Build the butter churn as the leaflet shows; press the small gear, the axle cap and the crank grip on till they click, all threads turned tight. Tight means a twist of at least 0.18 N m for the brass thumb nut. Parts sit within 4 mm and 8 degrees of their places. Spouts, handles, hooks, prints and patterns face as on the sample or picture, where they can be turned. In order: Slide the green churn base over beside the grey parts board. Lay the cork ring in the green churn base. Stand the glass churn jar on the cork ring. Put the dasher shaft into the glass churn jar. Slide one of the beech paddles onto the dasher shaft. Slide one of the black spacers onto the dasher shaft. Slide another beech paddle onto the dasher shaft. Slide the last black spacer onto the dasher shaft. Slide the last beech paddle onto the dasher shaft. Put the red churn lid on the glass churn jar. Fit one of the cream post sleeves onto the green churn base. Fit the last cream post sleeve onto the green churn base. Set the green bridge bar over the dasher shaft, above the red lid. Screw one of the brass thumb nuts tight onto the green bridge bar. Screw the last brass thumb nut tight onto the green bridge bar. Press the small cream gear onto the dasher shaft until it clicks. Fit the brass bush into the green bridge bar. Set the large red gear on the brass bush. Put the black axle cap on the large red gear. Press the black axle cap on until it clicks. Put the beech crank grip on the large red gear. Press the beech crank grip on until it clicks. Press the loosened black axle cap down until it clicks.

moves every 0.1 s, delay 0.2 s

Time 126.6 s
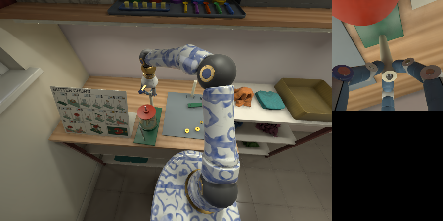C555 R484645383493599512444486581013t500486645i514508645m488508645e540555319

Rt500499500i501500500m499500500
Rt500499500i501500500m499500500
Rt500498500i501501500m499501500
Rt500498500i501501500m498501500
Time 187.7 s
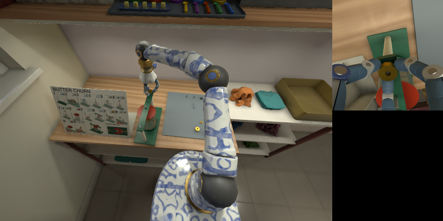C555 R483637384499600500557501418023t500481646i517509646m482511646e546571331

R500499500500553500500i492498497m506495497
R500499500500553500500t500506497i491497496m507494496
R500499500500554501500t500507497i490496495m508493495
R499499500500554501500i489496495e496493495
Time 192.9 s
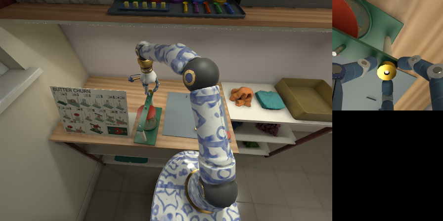C555 R483637384499600500496500600035t500474646i522513646m477513646e532558320

R500500500500448500500
R500499500500448500500
R500499500500448500500
R500500500500447500500
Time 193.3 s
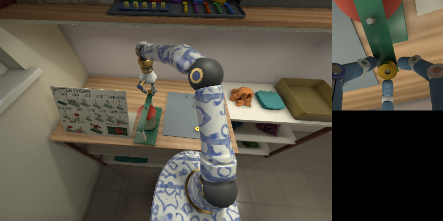C555 R483637384499600500425499566036t500474646i522513646m477513646e536560322

R500500500500447500500
R500500499500447500500e510508507
R501500500500448500500
R501500500500448500500
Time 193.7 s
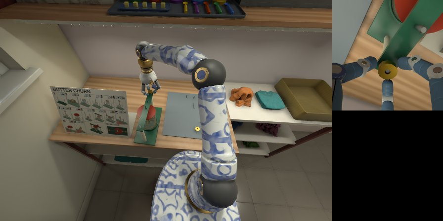C555 R483637384499600500401499490036t500474646i522513646m477513646e540562325

R500500500500447500500
R500500500501447500500
R500500500501447500500
R500500500500448499500e507511507
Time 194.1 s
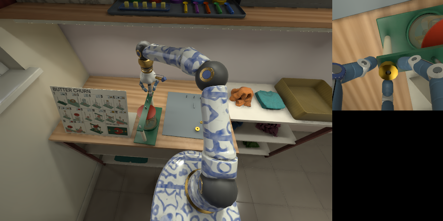C555 R483637384499600500439500421036t500474646i522513646m477513646e543565328

R500500500500448500500
R500500500500447500500
R500499500500447500500
R500500500500450500500t500502500i499499500m502499500
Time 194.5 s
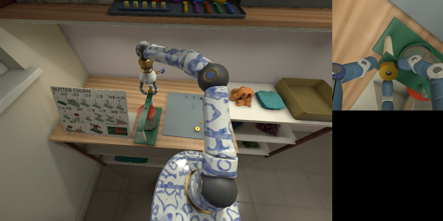C555 R483637384499600500515501401036t500474646i522513646m477513646e545570330

R500500500500463500500t500504500i497498500m504498500
R500500499500478500500t500504500
R500500500501491500500t500504500i497498500m504498500
R501500500501500500500t500504500i497498500m504498500e502501501
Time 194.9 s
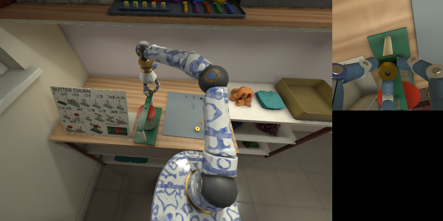C555 R483637384499600500567501426029t500478646i519511646m480512646e547572332

R501499500500508500500t500500501i500500501m500499500e501502501
R500499500499518500500t500502499i497498499m504497498
R500500500500533500500t500504498i495498498m506497497
R500500500500547500500t500503498i496498498m505497498
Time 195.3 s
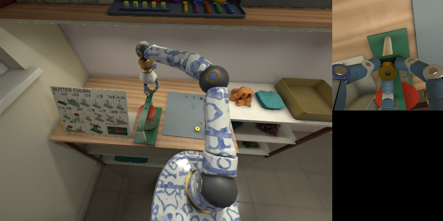C555 R483637384499600500551501414024t500480646i518510646m482511646e547572332

R500499500500552500500t500503499i495498498m505496498
R499499500500553500500i494498497m506495497
R500499500500554500500t500504498i493497496m507494496e496493496
R500499500500554501500t500505498i491497496m507493496
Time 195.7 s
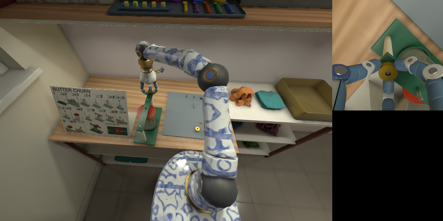C555 R483637384499600500484500401023t500481646i517509646m483511646e544568329

R500500500500553501500i490496496m508493496
R499499500500553500500t500505498
R499499501500554500500
R500499501500554500500i490497496
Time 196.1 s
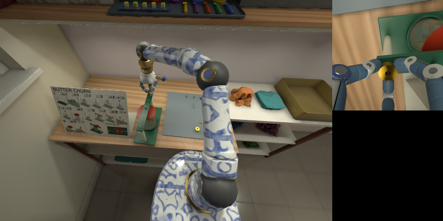C555 R483638383499600500417499444022t500481646i517509646m484511646e542564327

R500499501500553500500
R500499501500554500500e493496495
R500499501500554500500
R500499501500553501500
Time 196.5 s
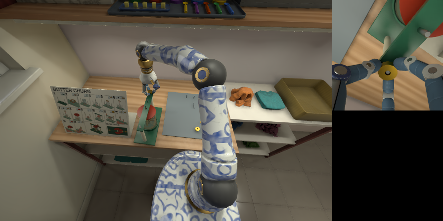C555 R483637383499600500403499524022t500481646i518508646m484510646e538561324

R500499501500553501500
R500499501500553500500
R500499501500554500500i490499496m507494496
R501499501500554500500
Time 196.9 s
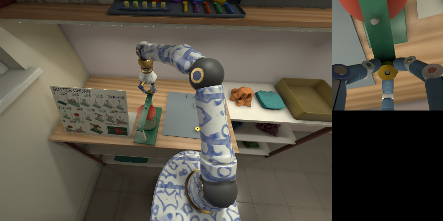C555 R483637383499600500460499592022t500481646i517508646m483510646e534559321

R501499500500554500500e494497496
R501499500500554500500
R501499500500553500500
R500499500500553500500
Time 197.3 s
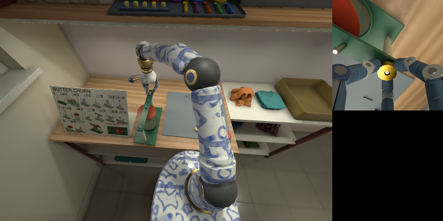C555 R483637383499600500531500595022t500481646i517508646m483510646e531557319

R500499500500554500500
R501499500500554500500
R500499500500553500500
R500499500500553500500
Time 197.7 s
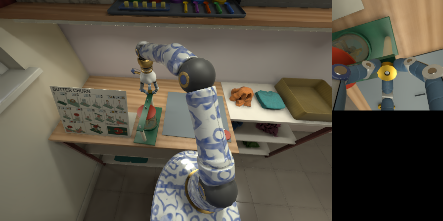C555 R483637384499600500591501542022t500481646i516509646m483510646e526556316

R500498499500553500500
R500498499500553500500
R500499499500554500500
R500499499500550500500i492497496m509494495e495499497
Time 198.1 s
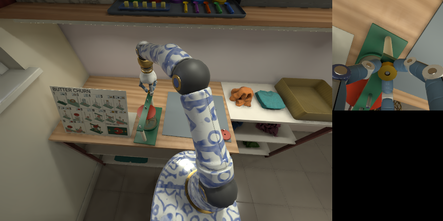C555 R483637384499600500592501462022t500481646i516509645m482510646e522555313

R499498499500530500500
R500498500500510500500
hold
Rt500504498i493498497m507495496
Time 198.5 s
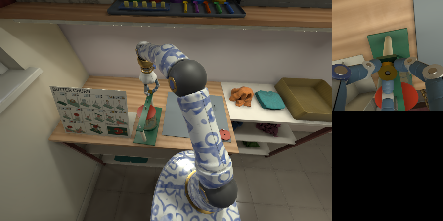C555 R483637384499600501564501423023t500481646i517509646m483511646e521555313

Rt500502499i496499498m504497498
Rt500501500i499500500m502499500
R499499499500498500500t500499500i501500500m499500500
R500499499500493500500t500499500i501500500
R500500500500485500500t500498500i501501500m498500500
R500500500500469500500t500498500i501501500m498501500
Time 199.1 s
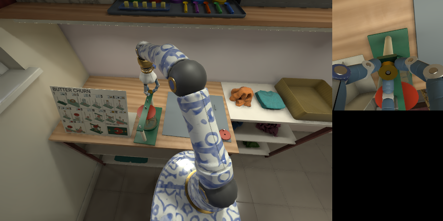C555 R483637384499600501568501427026t500480646i519510646m482511646e521555313

R500500500500455500500t500497500i502501500m497502500
R501500500500449500500t500497500i502502500
R501500500500447500500t500497500i502502500m498501500
R500500500500447500500i502502500
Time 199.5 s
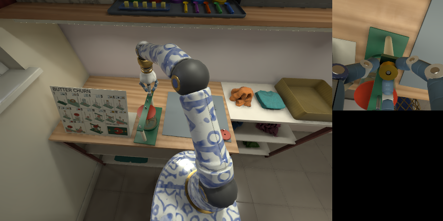C555 R483637384499600500598501479031t500477646i520511646m479512646e523555314

R500500500500448500500t500498500
R500500500501448500500
R501500500501448500500m499500500
R501499500500447500500e512503507
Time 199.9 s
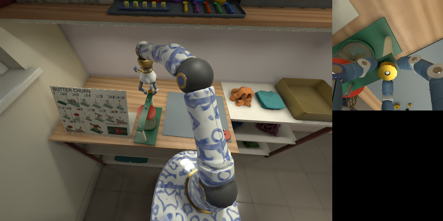C555 R483637384499600501582500557035t500474646i522513646m478513646e527556316

R500500500500447500500
R500500500500448500500
R500499500500448500500
R500500500500447500500
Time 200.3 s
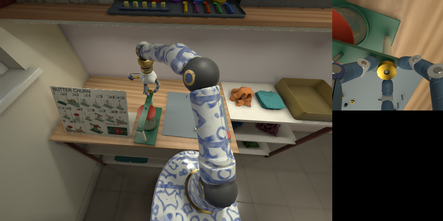C555 R483637384499600501515499599036t500474646i522513646m477513646e531557319

R500500500500447500500
R500500500500448500500
R500500500500448500500e510507508
R500500500500447499500
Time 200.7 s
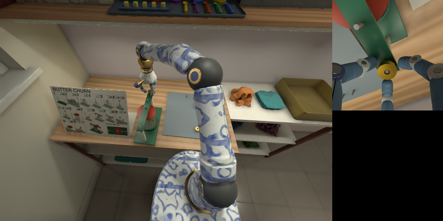C555 R483637384499600501439499579036t500474646i522513646m477513646e535559321

R501500500500447499500
R500500500500448500500
R500500500500448500500
R500500500500448500500e510508507
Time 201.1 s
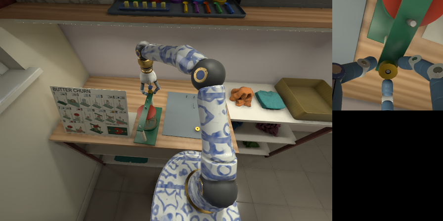C555 R483637384499600500400499510036t500474646i522513646m477513646e539562324

R500500499500447500500
R501499500500447500500
R500500500500448500500
R499500500500448500500
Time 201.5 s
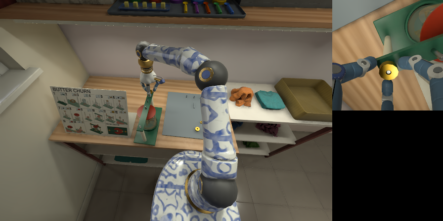C555 R483637384499600500431499427036t500474646i522513646m477513646e542565327

R500500500501447500500e507509507
R501499500501447500500
R500500500500448500500
R500500500500448500500
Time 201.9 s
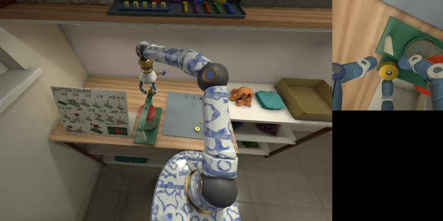C555 R483637384499600501496501400036t500474646i522513646m477513646e545569330

R500500500500450499500t500502500i498499500m502499500
R500500499500463500500t500504500i496498500m504498500e504508505
R500500499500478500500
Rt500504500i496498500m504498500
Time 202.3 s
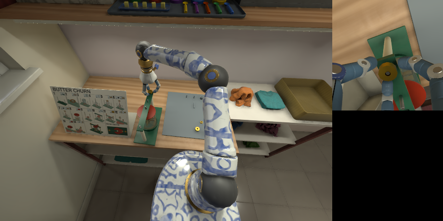C555 R483638384499600500564501423031t500477646i520512646m480511646e547572332

R500500500500500500500t500504500i496498500m504498500
R500500500500508500500t500504500i497498500m504498500
R500500500500517500500t500501500m502499499
R500500500500532500500t500503498i494496497m507496496
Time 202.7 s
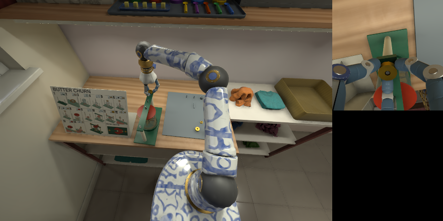C555 R483638384499600500564501423025t500480646i517510647m482511647e547573332

R500500501500545500500t500507496i489495494m511493494
R500500500500550500500e496493495
R500499500500551501500t500507497i488495494m511491494
R500499500500551500500t500507497i486494493m513490493
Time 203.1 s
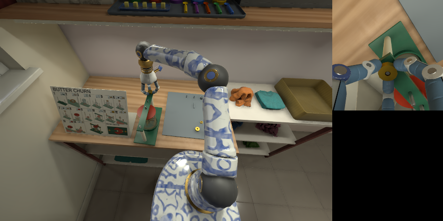C555 R483638384499600500498500400022t500482645i517509646m483511646e545569330

R499499501500551500500t500508497
R499499501500551500500e494493495
R500499501500551500500i485495493
R499499501500551500500
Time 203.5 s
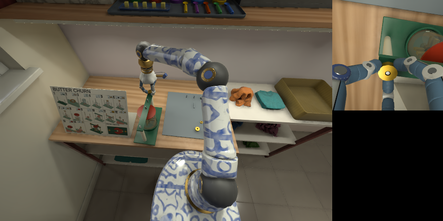C555 R483638384499600500435500424022t500482645i517508646m484511646e543566328

R499499501500551500500m512490493
R500499501500551500500
R500499501500551500500e494495495
R500499502501551500500
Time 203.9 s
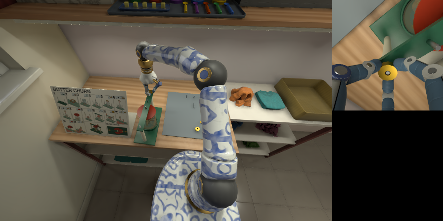C555 R483638383499600500400499492022t500482645i517509646m484510646e539562325

R500499502500551500500
R500499501500551500500t500509496i484496493
R500499501500551500500
R501499501500551500500
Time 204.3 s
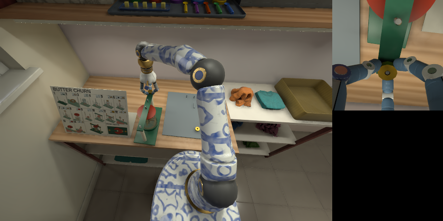C555 R483638383500600500424500565022t500481646i517508646m483510646e536560323

R501499501500551500500
R501499501501551500500e495496495
R501499501501548500500
R501498501500530500500
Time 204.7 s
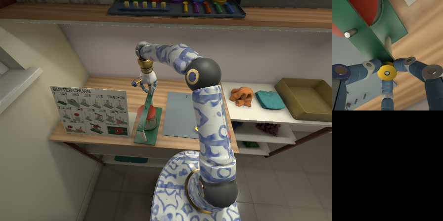C555 R483638383499600500501500600021t500481646i516509646m483509646e532558320

hold
hold
Ri486497493
R501499500500501500500
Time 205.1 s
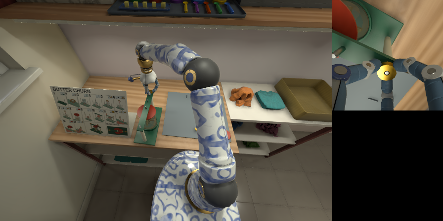C555 R483638384499600500519500598022t500481646i516509646m483509646e531558319

R501499500500507500500
R501499500500516500500
R501499500500529500500
R501499500500540500500t500508496i488498495m511493494
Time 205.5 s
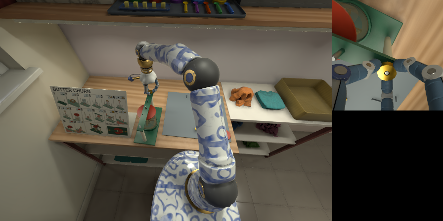C555 R483638384499600500537500593022t500481646i516509646m483509646e531557319

R501498500500545500500t500509496i487497494m513492494
R501498500500546500500m514492493
R501499500500545500500
R501499499500545500500i487496494
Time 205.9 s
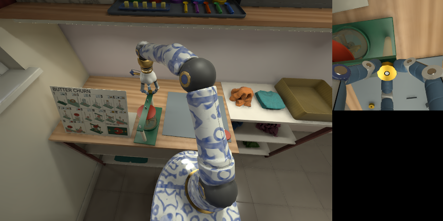C555 R483638384499600500587501548022t500481646i515509646m482509646e527556317

R500498499500546500500
R500498499500546500500
R500499499500545500500e495499497
R500499499500545500500
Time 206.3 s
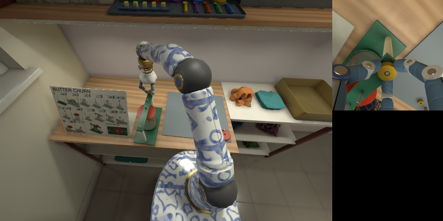C555 R483638384499600500598501480022t500482645i515510646m482510646e524555314

R500498499500546500500
R499498499499543500500
R499498499499526500500
R499498499500508500500
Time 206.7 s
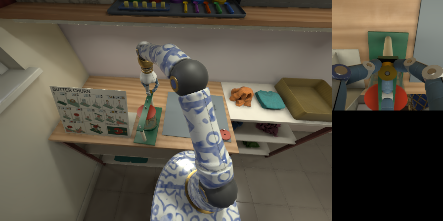C555 R483638384499600500567501425022t500482645i516510646m483510646e521555313

hold
hold
Rt500504498i493498497m507496497
R499498499500497500500t500499500i499500500m501500500
R499499499500492500500i501500500m499500500
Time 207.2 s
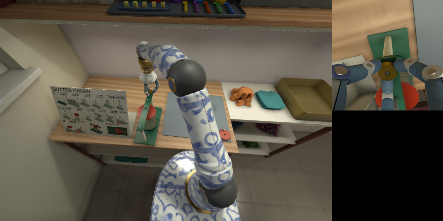C555 R483638384499600500564501423022t500482645i516510646m482510646e520555313

R500499499500485500500t500499500i501501500m499501500
R500499499500469500500t500498500i501501500m498501500
R500500499500454500500t500498500i502501500m497502500
R500500500501448500500t500497500
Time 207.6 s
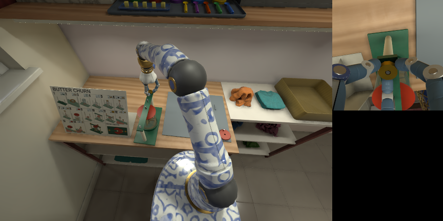C555 R483637384499600500577501436026t500479646i518511647m481511647e521555313

R501500500501448500500t500498500
R501499500500448500500t500498500i502501500m499501500
R500499500500447500500i502501500m499501500e512502507
R500500500500447500500t500498501i502501500
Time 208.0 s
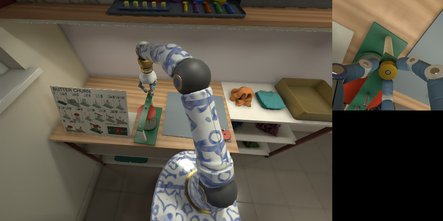C555 R483637383499600501600501510031t500476646i520512647m479512647e525555315

R500500500500448500500
R500500500500448500500i501500500
R501500500500448500500i501500500
R500500500500447500500
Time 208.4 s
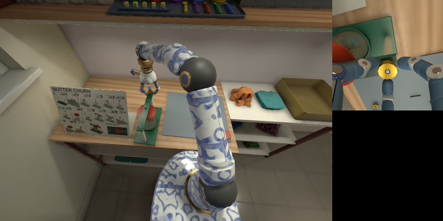C555 R483637383499600500561500579035t500474647i522513647m478513647e529556318

R500500500500447500500
R500500500500448500500e511505507
R500500500500448500500
R500500500500447500500
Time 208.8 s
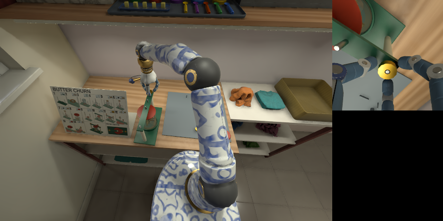C555 R483637383500600500485499599036t500474647i522513647m478513647e533558320

R500500500500447500500
R501500500500448500500
R500499500500448500500
R500499500500447500500e510508508
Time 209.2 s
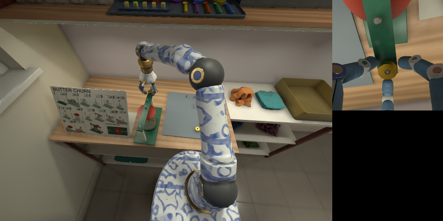C555 R483638383499600500418499557036t500474647i522513647m478513647e537560323

R500500500500447500500
R500500500500448500500
R500500500500448500500
R500500500500448500500
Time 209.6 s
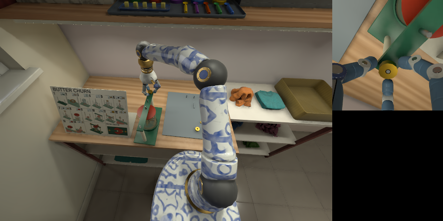C555 R483637384499600500405499470036t500474647i522513647m478513647e541563326

R500500500501447500500
R500500499501447500500e508509507
R500500499500448499500
R500500501500447500500
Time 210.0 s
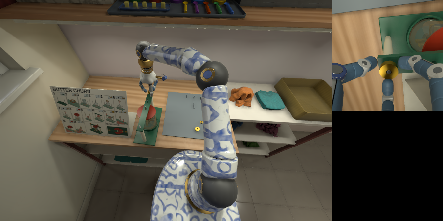C555 R483637383499600501456500410036t500474647i522513647m478513647e544567329

R500500500500447500500
R501500500500448500500
R501500500500451500500t500503500i497498500m503498500e506510506
R500499500500463500500t500506500i495497500m504497500
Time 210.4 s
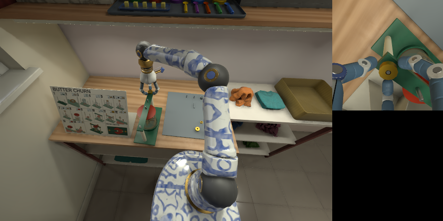C555 R483637383499600500525500403036t500474647i522513647m478513647e546571331

R500500500500478500500m504497500
R500500500501490500500t500505500i495497500m505497500
R500500500500499500500t500503499i496498499m504498499
R500500500500509500500t500506497i493496496m508496496
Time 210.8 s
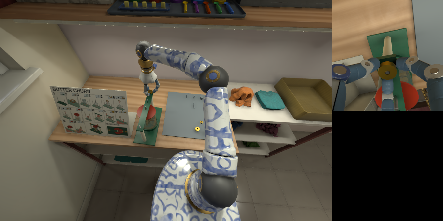C555 R483637384499600500567501426026t500480647i518510647m481511647e547573332

R500500500500518500500t500509496i490494494m511494494
R500499499500533500500
R500499500500547500500t500507497i490496496m510493495e497493496
R500499500500553500500i489496495
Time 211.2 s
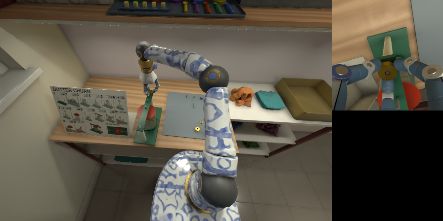C555 R483638383499600500544501410022t500482646i517508646m483511646e546571331

R500499500500554500500t500509496i487495494m511491494
R500499500500554500500t500510495i486494493m513490492
R500499500500554500500i485494493m514490492
R500499500500554500500e494493495
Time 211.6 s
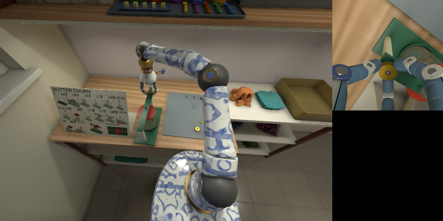C555 R483638383499600500474500404022t500482646i517509646m483510646e544567329

R500499500500550500500
R500499500500531500500
hold
hold
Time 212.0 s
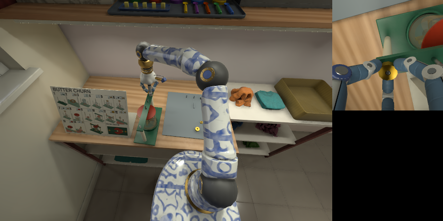C555 R483638383500600500415500448021t500482646i516509646m483510646e542564327

hold
R500499501500508500500
R500499501500518501500
R500499501500533501500
